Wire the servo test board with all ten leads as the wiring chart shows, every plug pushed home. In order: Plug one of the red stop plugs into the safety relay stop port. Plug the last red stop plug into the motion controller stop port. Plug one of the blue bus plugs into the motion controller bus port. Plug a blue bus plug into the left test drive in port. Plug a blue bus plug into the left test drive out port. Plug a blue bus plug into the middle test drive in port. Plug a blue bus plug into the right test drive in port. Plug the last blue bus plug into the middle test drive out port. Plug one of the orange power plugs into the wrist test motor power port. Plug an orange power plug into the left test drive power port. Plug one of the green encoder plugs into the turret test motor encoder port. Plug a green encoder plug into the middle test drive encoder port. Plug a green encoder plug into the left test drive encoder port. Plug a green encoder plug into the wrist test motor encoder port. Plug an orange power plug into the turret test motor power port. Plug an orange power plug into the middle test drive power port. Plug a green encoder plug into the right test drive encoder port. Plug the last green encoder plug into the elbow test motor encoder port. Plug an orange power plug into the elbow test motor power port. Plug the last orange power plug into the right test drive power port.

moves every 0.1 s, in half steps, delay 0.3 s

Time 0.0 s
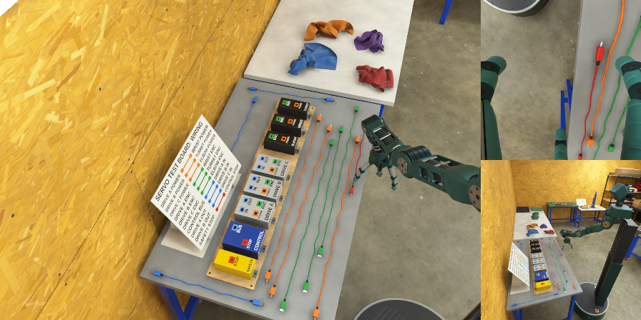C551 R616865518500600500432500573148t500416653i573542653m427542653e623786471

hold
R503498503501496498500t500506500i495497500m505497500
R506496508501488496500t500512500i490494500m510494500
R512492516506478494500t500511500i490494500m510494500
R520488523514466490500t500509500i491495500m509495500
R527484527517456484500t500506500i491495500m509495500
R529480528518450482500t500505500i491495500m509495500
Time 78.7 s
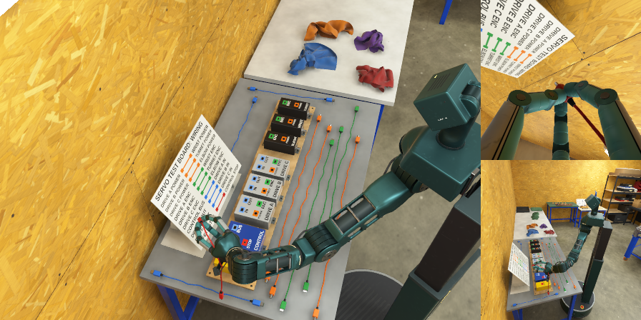C551 R457800427432503573468409474002t500499646i512507652m488507652e544802409

R566442531514482510500
R570438532511484512500
R570434530509486513500
R570434530509488513500
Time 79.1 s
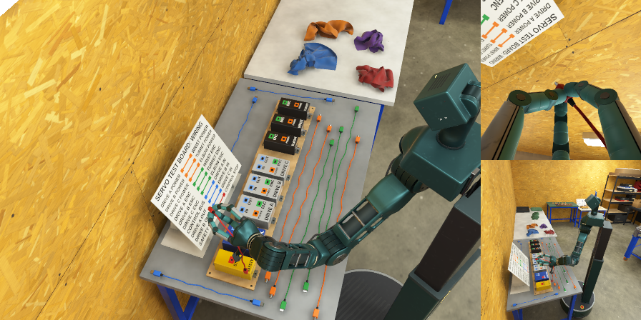C551 R468789432421492560476413457002t500499646i512507652m488507652e554817414

R567440529514488510500
R561452527520492508500
R548466521531496507500
R535478517541500504500
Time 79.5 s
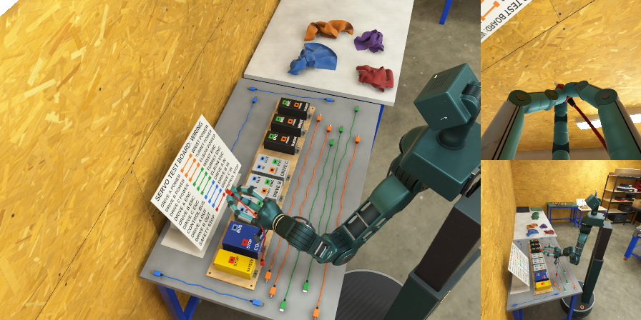C551 R482775438415482550488415449002t500499646i512507652m488507652e561825417

R520488508551504499500t500505497
R508492502556508496500
R501492496557510490500
R501490496557512486500
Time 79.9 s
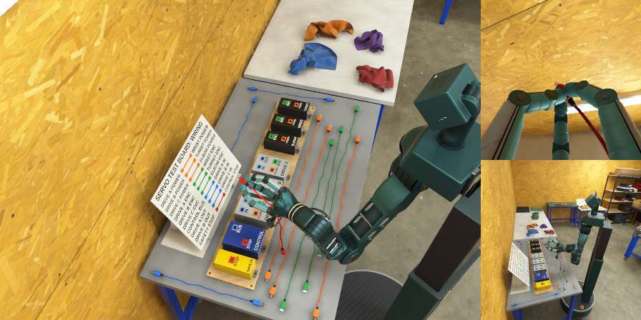C551 R492768442415468541493430429002t500499646i512507652m488507652e568831421

R501494498553514478500
R500500500549518471500i475486483
R499506502544520465500i475486483
R499510502539520462500t500506496i476486483
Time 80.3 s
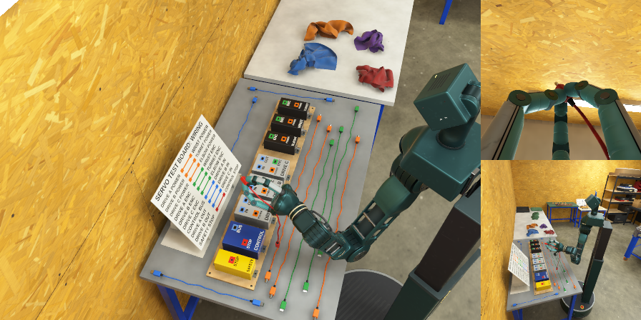C551 R492766441414460531482466408002t500499646i512507652m488507652e574836425

R499510502534522458500
R499506502530524455500
R500500500525524451500
R499494498521524450500
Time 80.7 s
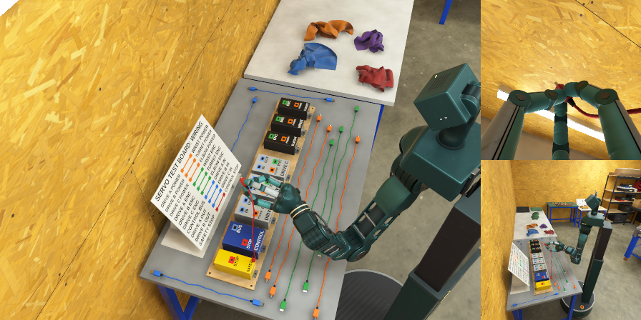C551 R492768442410473533465503406002t500499646i512507652m488507652e575836425

R497492497516522448500
R496492499511522445500
R498494501505520443500
R497496503499518443500
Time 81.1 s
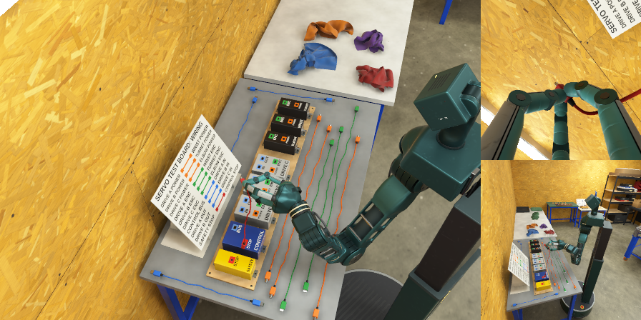C551 R492769442411498546456534417002t500499646i512507652m488507652e569831420

R495496503492514443500
R496494501488512444500
R501494498486508450500
R501494496486506456500
